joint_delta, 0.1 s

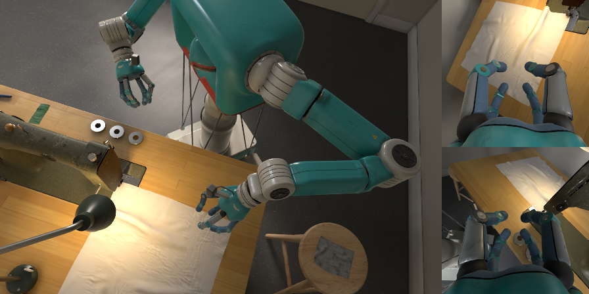R joints 41 15 -35 124 60 -77 112, 343 68 927, 5 85 -52, 85 -32 -43, 33, tips 0 -25 121, 21 0 120, 0 21 120, -21 0 120. L joints -55 73 57 140 -103 53 -43, 320 468 940, 68 -8 -73, 21 -93 30, 44, tips 0 29 123, 28 0 123, 0 -28 123, -28 0 123. Torso joints 362. Camera 414 576 1643, -28 -34 -90, -88 47 9

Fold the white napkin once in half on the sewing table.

R519466471468465482552510t500497501i508500503m500508503r492500503 L545477446481517546496500t500499500i501500500m500499500r499500500 T505
